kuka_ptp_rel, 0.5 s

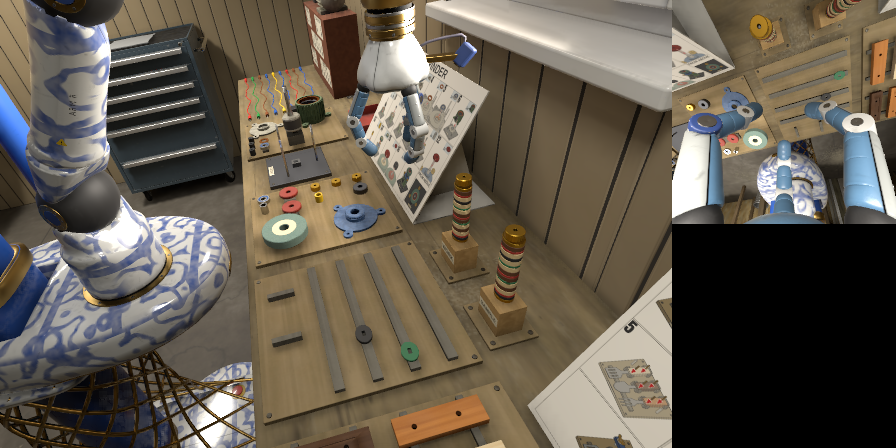R joints 31 28 30 74 -14 81 136, 551 -99 262, 0 0 -100, -74 -67 -1, 55, tips 0 -36 147, 31 17 147, -31 18 147. Torso joints 518. Base. Camera 393 -598 532, 8 79 -61, 97 -21 -14

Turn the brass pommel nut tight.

PTP_REL {A1 0.91, A2 -1.92, A3 0.00, A4 2.11, A5 0.88, A6 -0.42, A7 -0.56}
GRIP(56.2)
